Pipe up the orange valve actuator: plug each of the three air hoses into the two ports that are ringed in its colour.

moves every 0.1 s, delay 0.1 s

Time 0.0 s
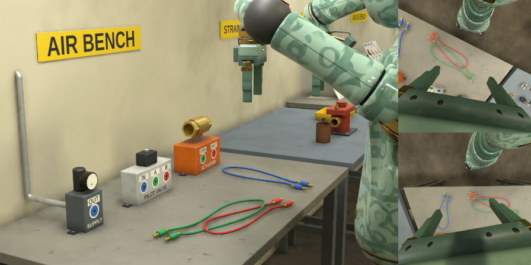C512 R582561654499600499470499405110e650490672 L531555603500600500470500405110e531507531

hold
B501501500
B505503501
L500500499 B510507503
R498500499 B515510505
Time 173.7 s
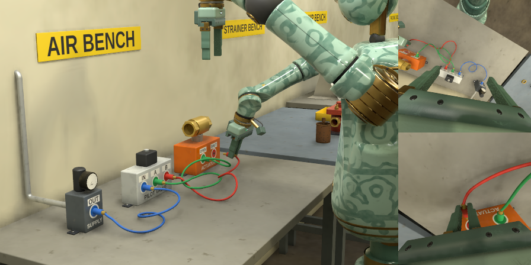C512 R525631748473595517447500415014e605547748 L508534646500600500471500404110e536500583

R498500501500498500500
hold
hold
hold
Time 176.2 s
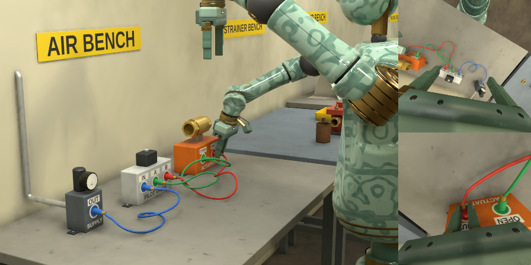C512 R515631754472595516451500413014e596549745 L508534646500600500471500404110e536500582

R502500499
R502499499
hold
R502499499500500500500
hold
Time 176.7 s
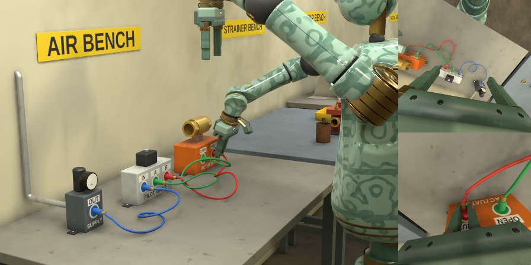C512 R515631754471595516451500413014e597549746 L508534646500600500471500404110e536500583

R502499499500500500515
hold
hold
hold
R501499499
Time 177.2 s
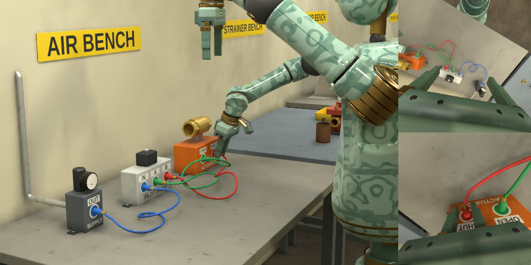C512 R516631754472595516451500413029e597548746 L508534646500600500471500404110e536500583

R503493498
R505485497
R510477495
R515472492
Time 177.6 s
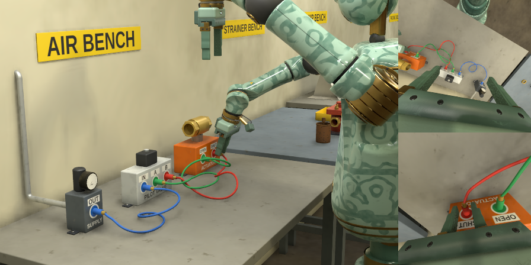C512 R517627753471595516451500413029e601546747 L508534646500600500471500404110e536500583

R521469488
R526469485499500500540
R530472483499500500540
R531476482500501500540e530492505 Le500499500
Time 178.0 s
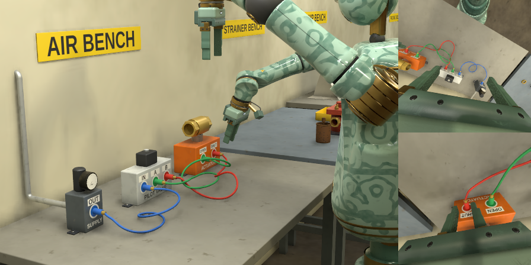C512 R527614748471594516451499413044e613541750 L508534646500600500471500404110e536500583

R528482484500500499540
R523487486500500499540
R516493490499500499511
R510496495
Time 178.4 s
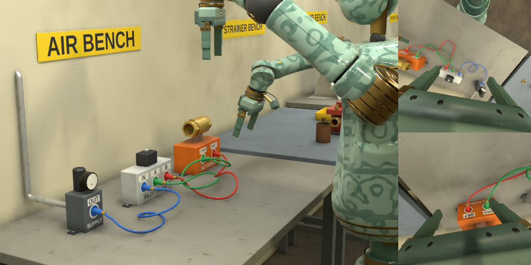C512 R538607741471594516451500413109e623540751 L508534646500600500471500404110e536499582

R505497497500500500500
R502499499
hold
hold
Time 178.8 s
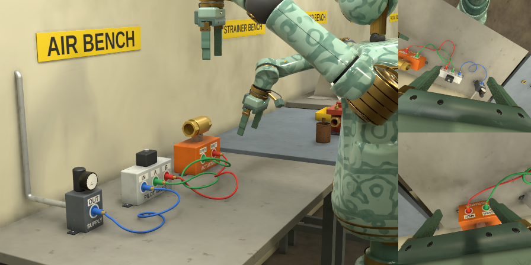C512 R539606740471594516451500413109e624541751 L508534646500600500471500404110e536499582

hold
hold
hold
hold
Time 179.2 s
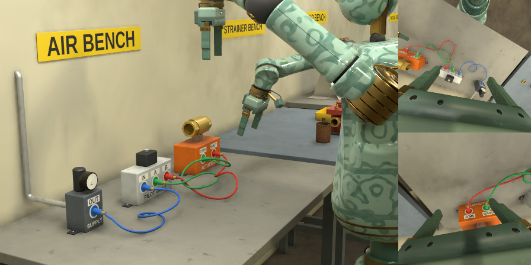C512 R539606740471595516451500413109e624540751 L508534646500600500471500404110e536499582

hold
hold
hold
hold
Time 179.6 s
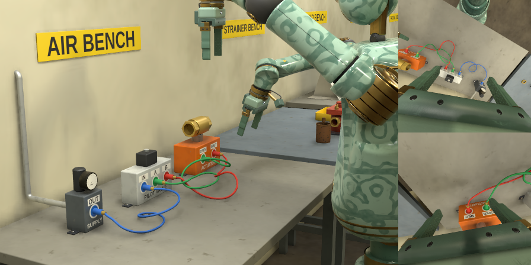C512 R539606740471595516451500413109e624540751 L508534646500600500471500404110e536499582

done
